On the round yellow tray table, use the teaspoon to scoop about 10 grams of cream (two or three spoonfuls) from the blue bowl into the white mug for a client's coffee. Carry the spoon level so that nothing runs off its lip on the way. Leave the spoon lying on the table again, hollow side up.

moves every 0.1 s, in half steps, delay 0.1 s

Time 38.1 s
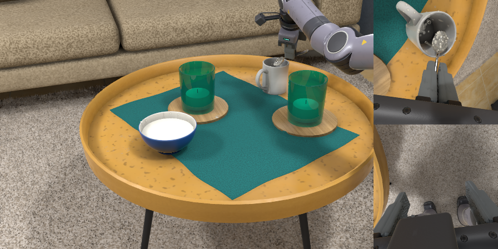C531 R661649561500600501597500524094e732583551 L575651598511589544540456580006e586612505

hold
hold
hold
hold
hold
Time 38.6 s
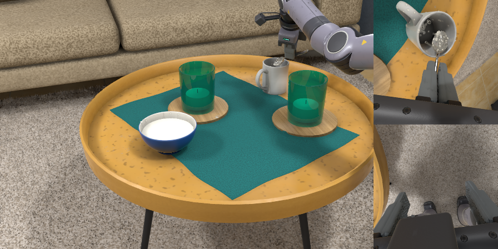C531 R661649561500600501597500524094e732583551 L575651598511589544540456580006e586612505

hold
hold
hold
hold
hold
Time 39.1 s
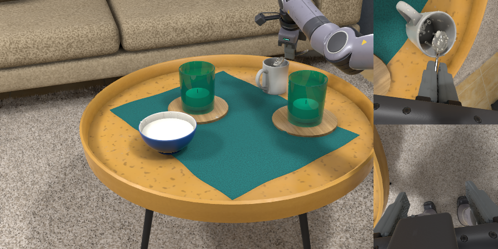C531 R661649561500600501597500524094e732583551 L575651598511589544540456580006e586612505

hold
hold
hold
hold
hold
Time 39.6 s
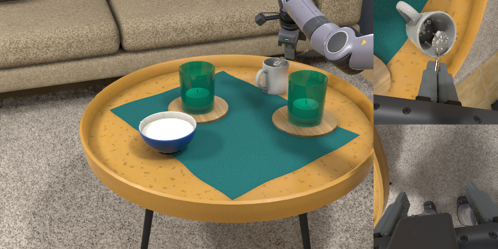C531 R661649561500600501597500524094e732583551 L575651598511589544540456580006e586612505

hold
hold
hold
hold
hold
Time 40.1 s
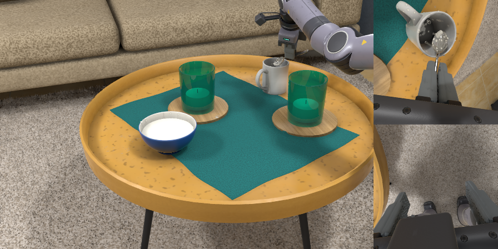C531 R661649561500600501597500524094e732583551 L575651598511589544540456580006e586612505

hold
hold
hold
hold
hold
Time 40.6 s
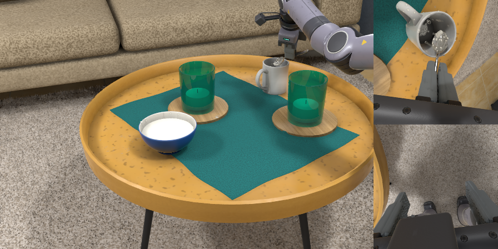C531 R661649561500600501597500524094e732583551 L575651598511589544540456580006e586612505

hold
hold
hold
L501496501498502504500
L500492503498504510500
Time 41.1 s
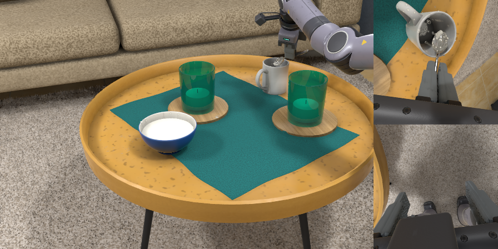C531 R661649561500600501597500524094e732583551 L575651598511589544540456580006e586612505

L502486506497510518500
L502482509497514527500
L505476512497516532500
L503476513495514534500
L503478513495514534500
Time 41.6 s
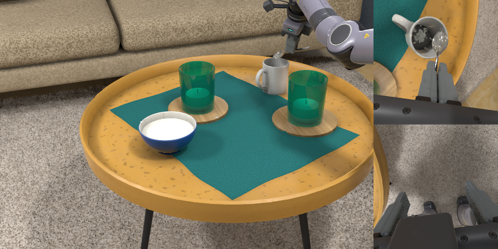C531 R661649561500600501597500524094e732583551 L575647600496591541556469576006e588609507

L504478510494512532500
L502484506496508525500
L502488506498506515500
L501498504498502507500
hold
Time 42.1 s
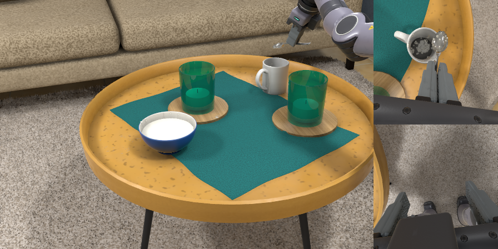C531 R661649561500600501597500524094e732583551 L576643602479590538568485572006e591606510

L500500500500500500500
hold
hold
hold
hold
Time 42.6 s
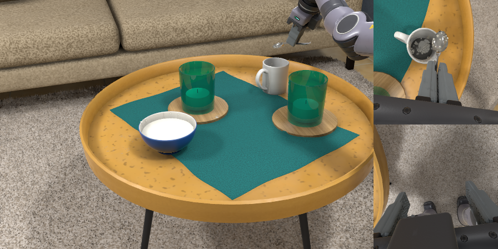C531 R661649561500600501597500524094e732583551 L576643602479590538568486572006e592605510

hold
hold
hold
hold
hold
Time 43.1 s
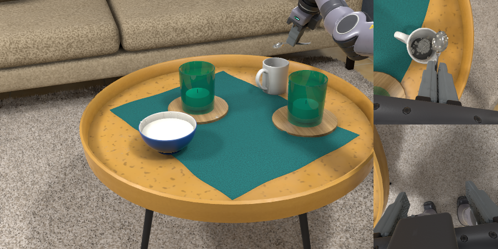C531 R661649561500600501597500524094e732583551 L576643602479590538568485572006e592605510

hold
hold
hold
hold
hold
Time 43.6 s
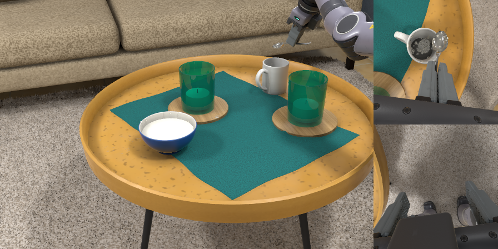C531 R661649561500600501597500524094e732583551 L576643602479590538568485572006e592605510

hold
hold
hold
hold
hold
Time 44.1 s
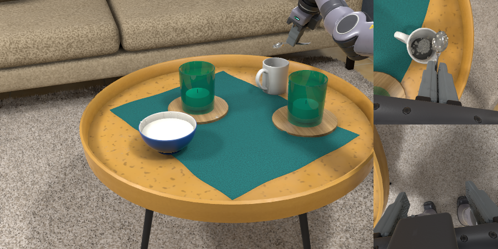C531 R661649561500600501597500524094e732583551 L576643602479590538568485572006e592605510

hold
hold
hold
L496498496504500504500
L495496488507498507500
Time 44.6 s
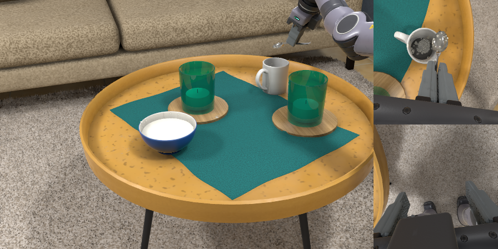C531 R661649561500600501597500524094e732583551 L576643602479590538568485572006e592605510

L491494478512496513500
L488492471517496517500
L483492459520494520500
L479492452519492521500
L475492439517490522500
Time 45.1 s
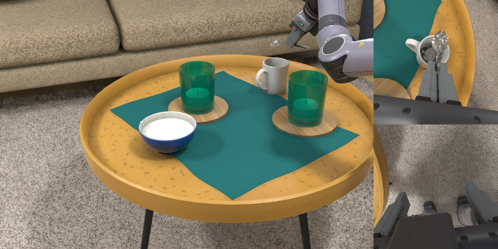C531 R661649561500600501597500524094e732583551 L573641595465580549567485573006e582614501

L468494430514488519500
L462498421508486512500
L458500417502484506500
L457500412500484503500
L456500411499484501500
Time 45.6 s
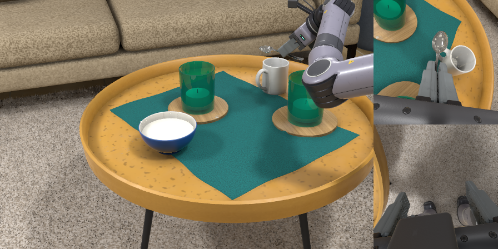C531 R661649561500600501597500524094e732583551 L565640578451570551561486578006e570620483

L456500411496484501500
L453500411496482501500
L454500412497482500500
L454500412499482501500
L454500412499484501500
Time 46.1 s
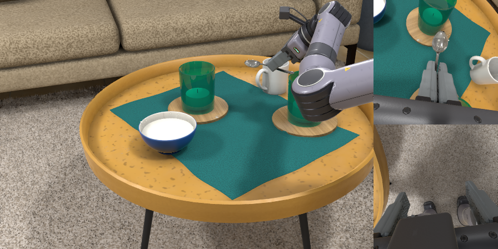C531 R661649561500600501597500524094e732583551 L552640552442570541547488587006e561617465

L453500411496484501500
L453502411496484501500
L454506412497482500500
L456516416499484501500
L458530419499486501500
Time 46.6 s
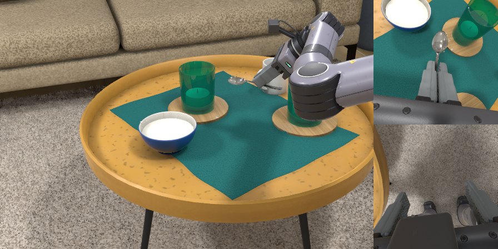C531 R661649561500600501597500524094e732583551 L540641529436571530534490594006e555605445

L462548427497486500500
L467558436497488500500
L472568447499490501500
L477570456499492501500
L482572468
